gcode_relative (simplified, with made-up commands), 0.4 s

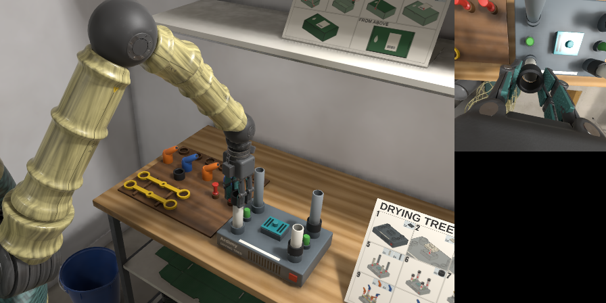R 635 -398 197, 0 0 -100, -25 -97 0, 42. Camera -210 -933 988, 70 47 -54, 56 -83 0

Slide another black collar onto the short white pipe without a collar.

G91 G1 X-0.8 Y-0.5 Z-5.8 A0.0 B0.0 C0.0 S36.3
